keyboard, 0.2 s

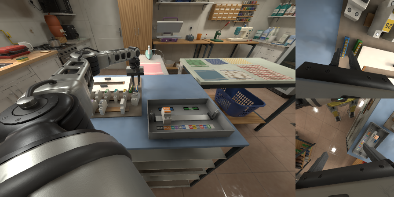R 206 -17 43, 0 100 0, -67 0 74, 110. L -82 363 617, 0 100 0, -100 0 -6, 26. Base. Head 48 39. Camera 426, 0 63 78, 100 0 0

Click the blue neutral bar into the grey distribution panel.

L> d2 f25
